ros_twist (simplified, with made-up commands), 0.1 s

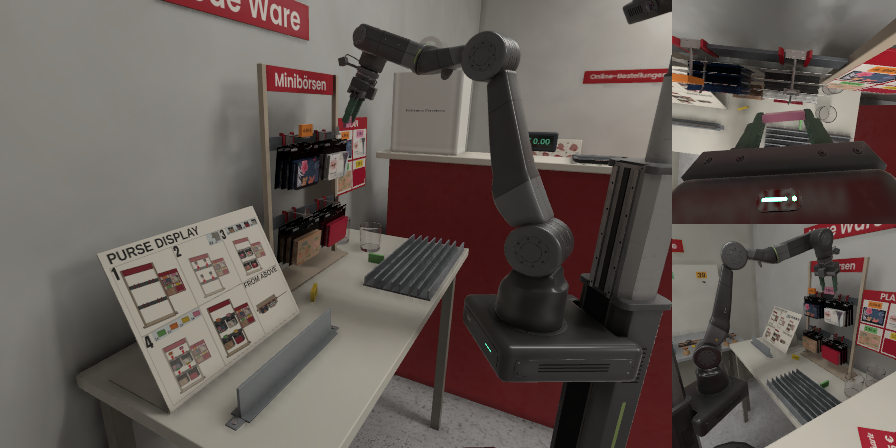R 472 -435 494, 37 -13 -92, -32 -95 1, 55. Base. Camera 534 813 524, -2 -96 -29, -100 2 1

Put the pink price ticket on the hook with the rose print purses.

twist: {linear: {x: 0.094, y: -0.072, z: 0.022}, angular: {x: 0.02, y: 0.01, z: -0.54}}
gripper: {position: 0.046}
cmd_vel: {linear: {x: 0.000, y: 0.000}, angular: {z: 0.00}}
